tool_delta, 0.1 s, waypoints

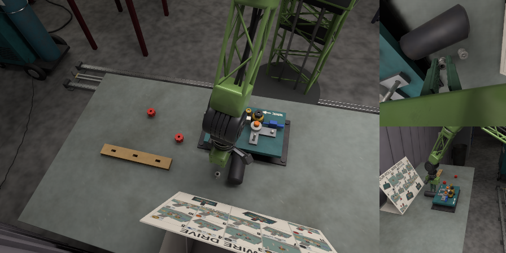R 34 774 349, 0 100 0, -44 0 -90, 16. Base. Camera 1648, -8 84 54, 100 10 0

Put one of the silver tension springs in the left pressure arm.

R506493452501501501492 B500500500
